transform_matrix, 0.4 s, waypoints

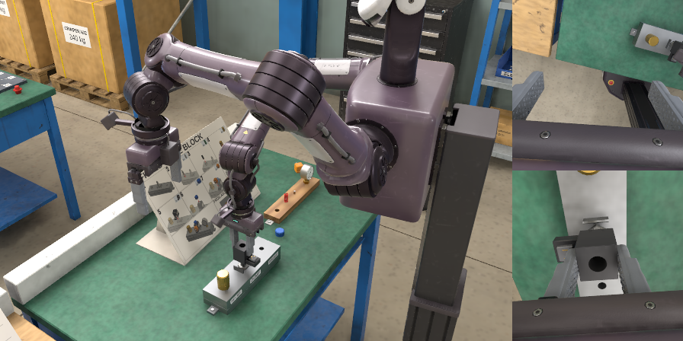R 391 71 120, 0 0 -100, 99 -17 0, 38. L 428 343 469, 0 0 -100, 0 -100 0, 110. Base. Camera -108 1040 1064, 36 -76 -54, -91 -41 -2
right matrix: 0.169 0.986 0.000 0.391 0.986 -0.169 -0.004 0.071 -0.004 0.000 -1.000 0.120; gripper: 0.038
left matrix: 1.000 0.000 -0.002 0.428 0.000 -1.000 -0.001 0.343 -0.002 0.001 -1.000 0.469; gripper: 0.110
base: 0.000 0.000 0.000

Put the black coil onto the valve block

right matrix: 0.168 0.986 -0.001 0.391 0.986 -0.168 -0.005 0.070 -0.005 0.000 -1.000 0.110; gripper: 0.029
left matrix: 1.000 0.000 -0.002 0.428 0.000 -1.000 0.000 0.343 -0.002 0.000 -1.000 0.469
